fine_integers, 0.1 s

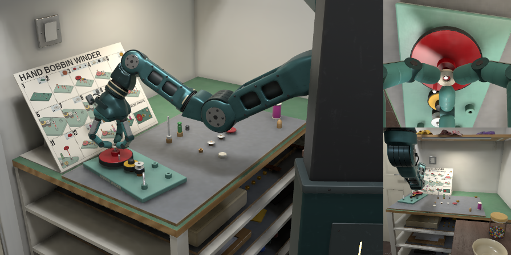R 249 558 71, 0 1 -100, 41 -91 -1, 17, tips 0 -17 136, 14 8 135, -14 8 135. Base. Camera -954 266 664, 91 6 -40, 6 -100 -2
24902,55794,7074,-30602,-6542,23,1657,0,-1716,13562,1419,819,13542,-1403,810,13548,0,0,0

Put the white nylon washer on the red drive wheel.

24903,55813,6557,-30598,-6541,17,188,0,-1331,13334,929,525,13209,-913,516,13212,-2,0,-2
